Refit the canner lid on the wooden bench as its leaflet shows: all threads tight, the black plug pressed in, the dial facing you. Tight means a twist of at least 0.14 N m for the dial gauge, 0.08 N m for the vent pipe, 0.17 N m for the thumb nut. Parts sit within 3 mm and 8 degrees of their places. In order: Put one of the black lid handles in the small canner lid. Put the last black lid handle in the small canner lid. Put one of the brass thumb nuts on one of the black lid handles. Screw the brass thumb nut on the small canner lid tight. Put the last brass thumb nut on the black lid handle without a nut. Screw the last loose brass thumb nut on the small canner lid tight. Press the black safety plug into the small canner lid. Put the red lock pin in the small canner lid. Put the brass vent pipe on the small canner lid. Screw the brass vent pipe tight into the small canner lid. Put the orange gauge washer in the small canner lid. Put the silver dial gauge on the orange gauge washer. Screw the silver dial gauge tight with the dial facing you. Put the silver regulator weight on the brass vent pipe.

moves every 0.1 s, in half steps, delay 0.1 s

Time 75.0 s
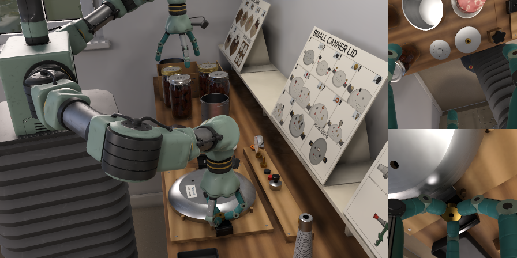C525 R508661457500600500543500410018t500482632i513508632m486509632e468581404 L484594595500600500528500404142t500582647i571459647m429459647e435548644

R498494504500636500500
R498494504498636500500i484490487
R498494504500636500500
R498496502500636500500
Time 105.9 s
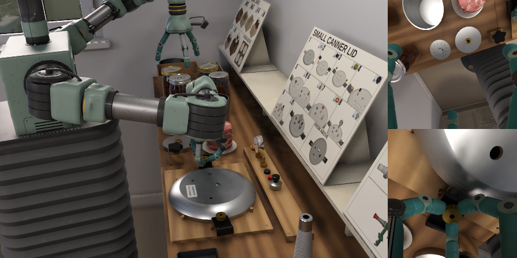C525 R500662530499600500400499494019t500482632i515507632m485508632e499594460 L484594595500600500528500404142t500582647i571459647m429459647e435548644

R498496498500648500500
R498496498500648500500
R498496498500648500500
R498496500500648500500i488496493m511493492
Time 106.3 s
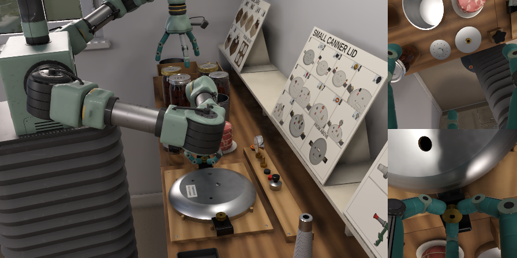C525 R500662530500600501421499562019t500482632i515507632m485508632e497602460 L484594595500600500528500404142t500582647i571459647m429459647e435548644

R498498500500648500500
R498498500500648500500
R498498498500624500500
R498496498500580500500
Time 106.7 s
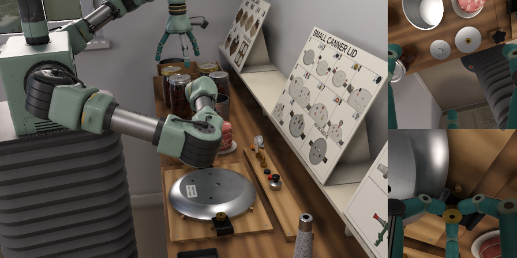C525 R500662530500600501503499600019t500482632i515508632m485508632e495609460 L484594595500600500528500404142t500582647i571459647m429459647e435548644

hold
hold
hold
hold
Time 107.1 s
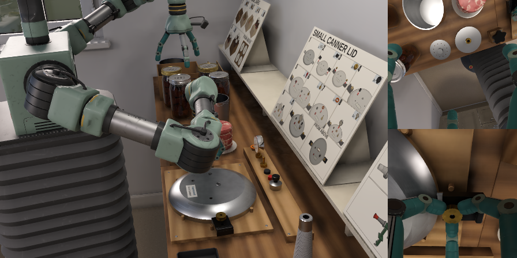C525 R500662530500600501537499593019t500482631i515508632m485508632e494612460 L484594595500600500528500404142t500582647i571459647m429459647e435548644

R498496500500494500500t500504498i494497496m506497496
R498496500500482500500t500499500i499500500m501500500
R498496500500442500500t500498500i501501500m499501500
R498498498500398500500t500497500i502501500m498501500
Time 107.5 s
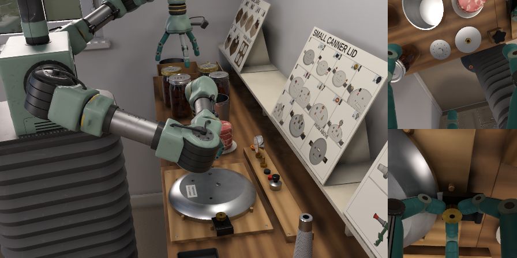C525 R500662530500600501532499595021t500481632i515508632m484508632e494612461 L484594595500600500528500404142t500582647i571459647m429459647e435548644

R498498498500362500500t500497500i503502500m497502500
R498498498500348500500
R498498498500344500500i503501500
R498498498500342500500i502501500m499501500
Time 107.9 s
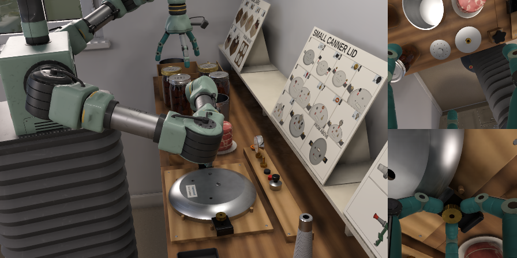C525 R500662530500600500461500592027t500478632i518510633m481510632e496606460 L484594595500600500528500404142t500582647i571459647m429459647e435548644

R498498498500342500500t500499500m499501500
R498496498500342500500i501501500
R498498500500342500500m499502501
R498498500500342500500
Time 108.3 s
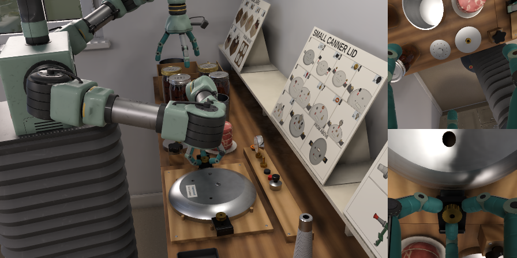C525 R500662530500600500404500528030t500477632i520511633m481510632e498597460 L484594595500600500528500404142t500582647i571459647m429459647e435548644

R498498500500342500500m499502501
R498498498500342500500
R498496498500342500500m499500500
R498496498500342500500
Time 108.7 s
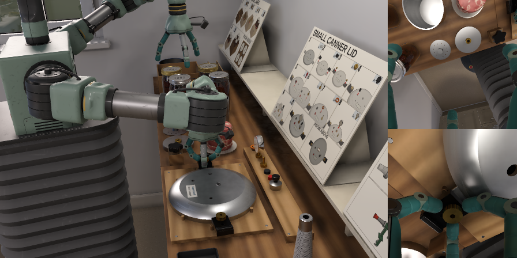C525 R500662530500600499417499444031t500477632i520512633m480512633e500590461 L484594595500600500528500404142t500582647i571459647m429459647e435548644

R498496498500342500500t500500501
R498498500500342502500
R498498500500342502500
R498498500500342502500
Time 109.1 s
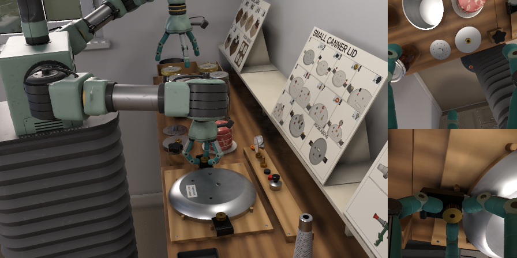C525 R500661530500600499491499400031t500477632i520512633m479512633e501582463 L484594595500600500528500404142t500582647i571459647m429459647e435548644

R498500498500342500500
R498500498500340500500t500498501
R498500498500340500500
R496498498500340500500
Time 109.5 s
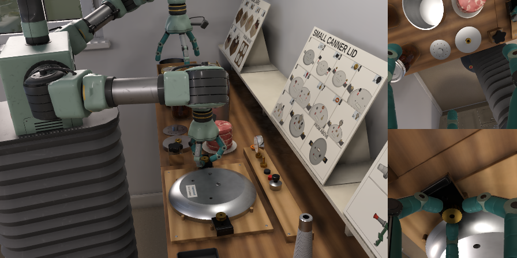C525 R500662530500600500572500430031t500477632i520512633m479512633e501576465 L484594595500600500528500404142t500582647i571459647m429459647e435548644

R498496498500342500500
R498496498500342500500
R498498498500342500500t500501500
R498498500500350500500
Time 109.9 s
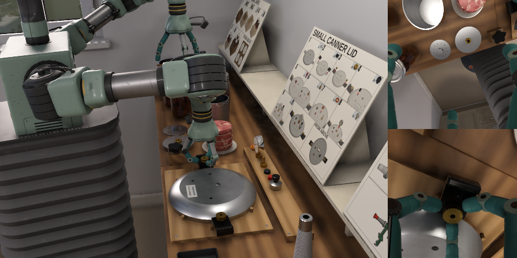C525 R500662530500600500600500500032t500476633i520512633m479512633e501571468 L484594595500600500528500404142t500582647i571459647m429459647e435548644

R498498498500392500500
R498498500500440500500
R498498498500478500500
hold
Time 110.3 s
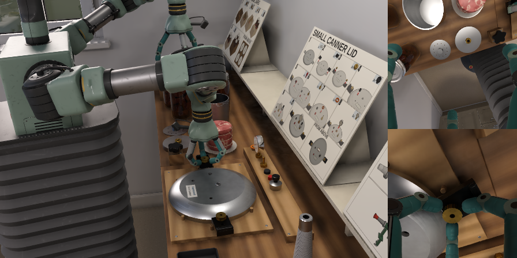C525 R500662530501600500577499564031t500477633i519512632m479512633e500567469 L484594595500600500528500404142t500582647i571459647m429459647e435548644

Ri502500501
hold
Rt500505500i497498501m504498500
hold
Rt500505500i496498500m504498500
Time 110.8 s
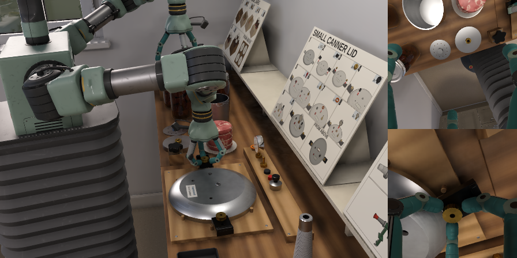C525 R500662530501600500576499565027t500479633i519511633m481511633e500567469 L484594595500600500528500404142t500582647i571459647m429459647e435548644

Rt500504500i496497500m505498500
Rt500499500i496497500m502499500
Rt500500498i498499498m502499498
Rt500504496i493496495m507496495
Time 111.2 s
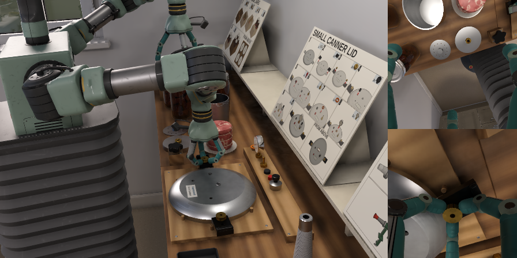C525 R500661530501600500576499565022t500481633i516509634m484510633e500567469 L484594595500600500528500404142t500582647i571459647m429459647e435548644

Rt500507496i492495494m509495494
R498498498500524500500
R498498498500568500500
R498498500500612500500
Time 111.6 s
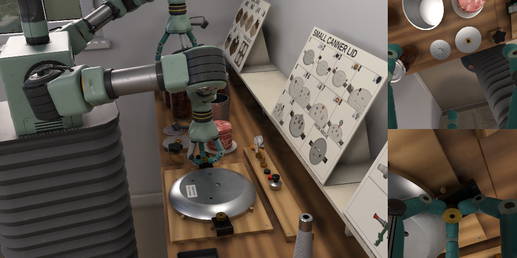C525 R500662530500600500579500561019t500483632i515508632m485509632e500567469 L484594595500600500528500404142t500582647i571459647m429459647e435548644

R498498500500638500500i492496495m507495495
R498496500500646500500
R498498500500648500500i491496494m508494494
R498496500500648498500t500507496i490495493m510494493
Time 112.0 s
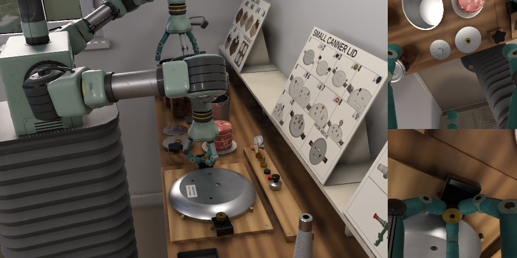C525 R500662530500600500600500492019t500483632i515508632m485509632e501571468 L484594595500600500528500404142t500582647i571459647m429459647e435548644

R498496500500648498500t500508495i489494492m511493492
R498496500500648498500
R498496500500648500500
R498496500500648500500m511493493
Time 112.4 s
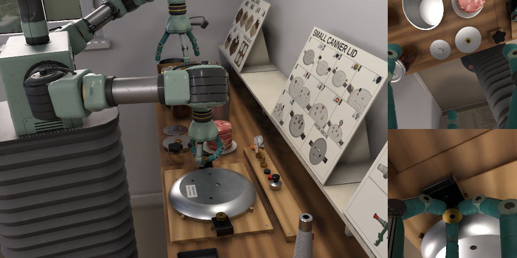C525 R500662530500600499561499421019t500483632i515508632m485509632e501576466 L484594595500600500528500404142t500582647i571459647m429459647e435548644

R498496500500648500500
R498496500500648498500
R498496500500648498500
R498496500500648500500
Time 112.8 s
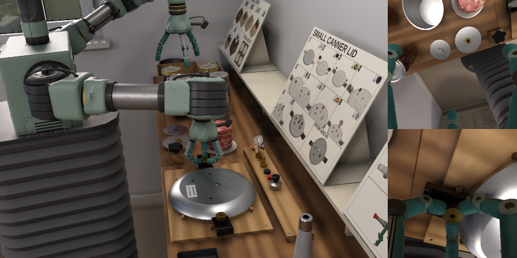C525 R500662530500600500484500401019t500483631i515508632m485509632e501582463 L484594595500600500528500404142t500582647i571459647m429459647e435548644

R498496498500648500500
R498496498500648500500
R498496498498648500500
R498496498500648500500
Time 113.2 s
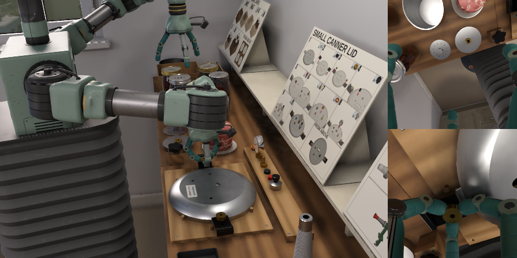C525 R500662530500600500416500445019t500483632i515508632m485508632e500588461 L484594595500600500528500404142t500582647i571459647m429459647e435548644

R498496498500648500500
R498496498500648500500
R498496498500648500500
R498496498500648500500
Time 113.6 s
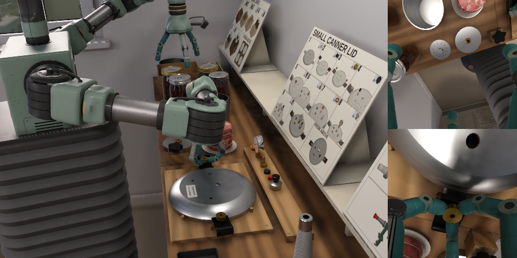C525 R500662530499600501403499524019t500483632i515508632m485508632e499595460 L484594595500600500528500404142t500582647i571459647m429459647e435548644

R498496498500648500500e488552501
R498496498498648500500
R498496500498648500500
R498496500500648500500
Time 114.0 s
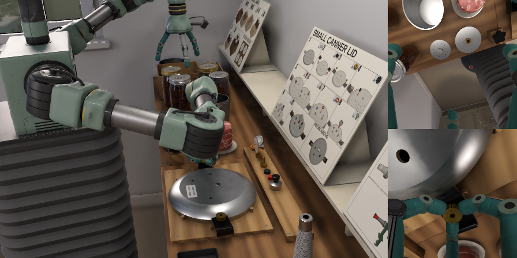C525 R500662530500600501452499588019t500483632i515508632m485508632e497603459 L484594595500600500528500404142t500582647i571459647m429459647e435548644

R498496500500648500500
R496496500500624500500
R496496500500580500500
hold
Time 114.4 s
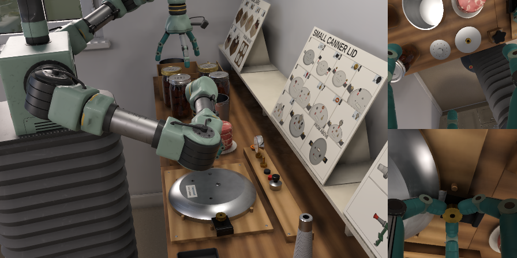C525 R500662530500600500528500596019t500483632i515508632m485508632e495610460 L484594595500600500528500404142t500582647i571459647m429459647e435548644

hold
hold
hold
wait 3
R498494500
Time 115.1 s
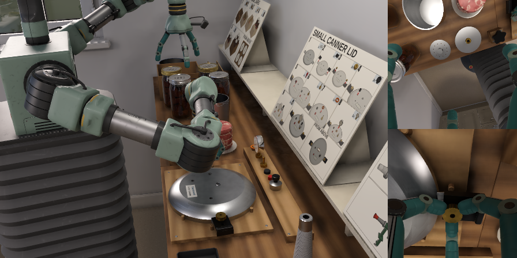C525 R500662530500600501536499593019t500483632i515508632m485508632e494612460 L484594595500600500528500404142t500582647i571459647m429459647e435548644

Rt500507496i488494492m510493492
hold
hold
R498494500500496500500t500504498i494497496m506497496
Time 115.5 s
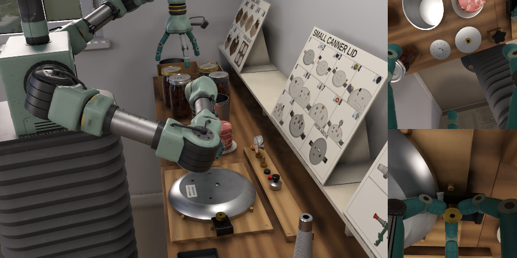C525 R500662530500600500536500593019t500483632i515508632m485507632e494612461 L484594595500600500528500404142t500582647i571459647m429459647e435548644

R498494500500486500500t500500499i500499500m501500500
R498494498500446500500t500499500i501501500m499501500
R498496498500404500500t500498500i502501500m498501500
R498496498500372500500t500497499i503502499m497502499
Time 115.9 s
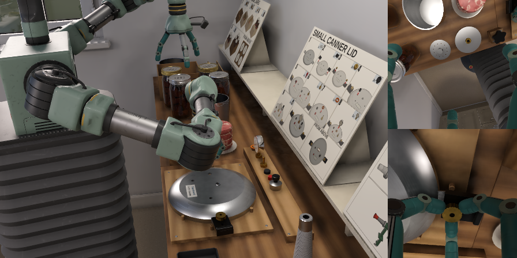C525 R500662531500600500522500598022t500481632i516509633m483508632e495611461 L484594595500600500528500404142t500582647i571459647m429459647e435548644

R498498498500358500500t500496500
R498498498500354500500t500497500i502501500
R498498498500352500500m499501500
R498498498500352500500m499501501
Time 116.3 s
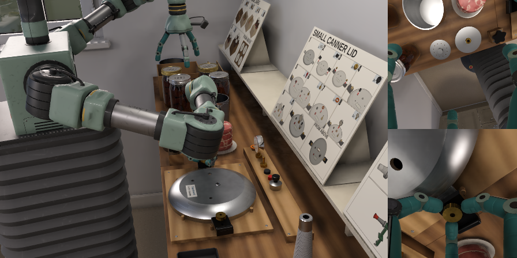C525 R500662530500600500447500585029t500477632i519511632m481510632e497604460 L484594595500600500528500404142t500582647i571459647m429459647e435548644

R498498498500352500500m499502501
R498498498500354500500
R498498500500354500500
R498498500500354500500
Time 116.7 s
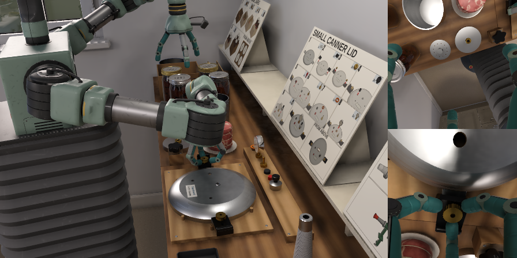C525 R500662530500600500402500518030t500477632i519511632m480511632e499596460 L484594595500600500528500404142t500582647i571459647m429459647e435548644

R498496500500352500500i501501500
R498496498500352500500
R498496498500352500500
R498496498500352500500
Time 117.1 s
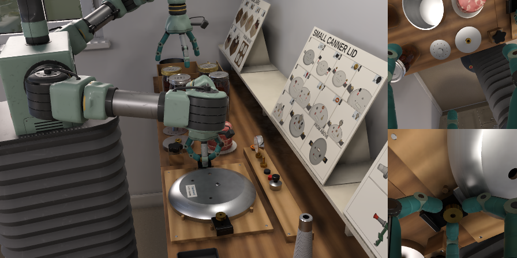C525 R500662530500600500420500440031t500477632i520512632m480512632e500589462 L484594595500600500528500404142t500582647i571459647m429459647e435548644

R498496498500352500500
R498498500500352500500
R498498500500352500500
R498498500500352500500
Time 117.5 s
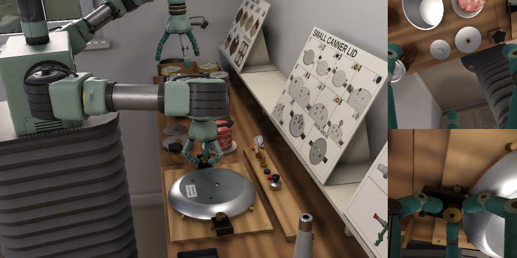C525 R500661530500600500490500401031t500477632i520512632m480512632e501582463 L484594595500600500528500404142t500582647i571459647m429459647e435548644

R498498498500352500500t500499501
R498498498500352500500
R498498498500352500500
R498498498500352500500
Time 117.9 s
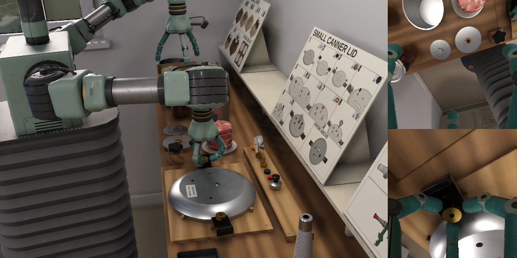C525 R500662530500600500566500425031t500477632i520512632m480512632e501576465 L484594595500600500528500404142t500582647i571459647m429459647e435548644

R498496498500354500500
R498496498500354500500
R498496498500360500500
R498498500500398500500
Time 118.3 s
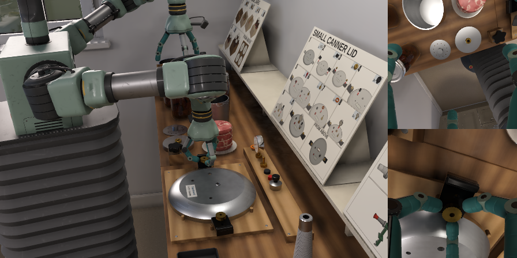C525 R500661530500600500600500497031t500476633i520512632m480512632e501571467 L484594595500600500528500404142t500582647i571459647m429459647e435548644

R498498500500442500500
hold
hold
hold
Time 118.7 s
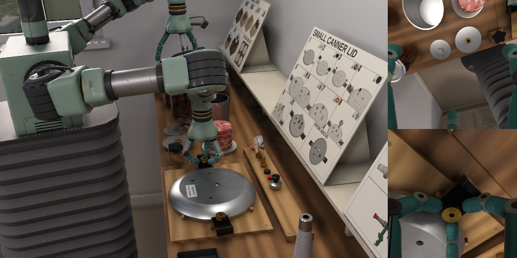C525 R500661531500600500595500532031t500476633i520512632m480512632e500569469 L484594595500600500528500404142t500582647i571459647m429459647e435548644

hold
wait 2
R498498496
hold
hold
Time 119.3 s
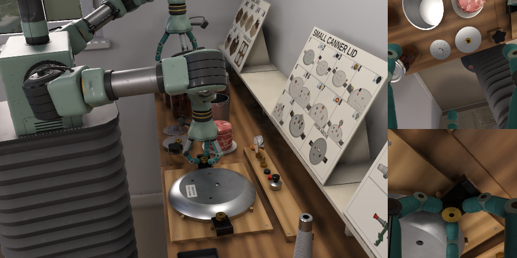C525 R500661530500600500595500532031t500476633i520512632m480512632e500569469 L484594595500600500528500404142t500582647i571459647m429459647e435548644

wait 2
Rt500505500i496498500m504497500
hold
Rt500505500i496498501m504497500
Rt500504500i496498500m504498500
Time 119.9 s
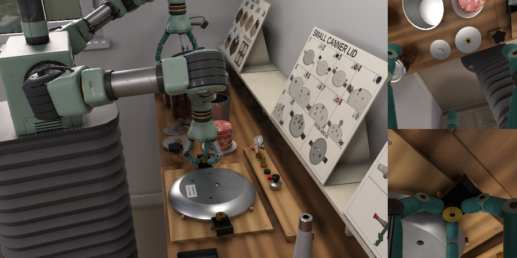C525 R500661530500600500595500532025t500480633i518511632m482510633e500569468 L484594595500600500528500404142t500582647i571459647m429459647e435548644

Rt500498500i496497500m504498500
Rt500501498i497498498m503498498
Rt500507495i490494493m510495493
Rt500513492i484491487m516492487
R498498500500522500500t500513492i483490486m517491486
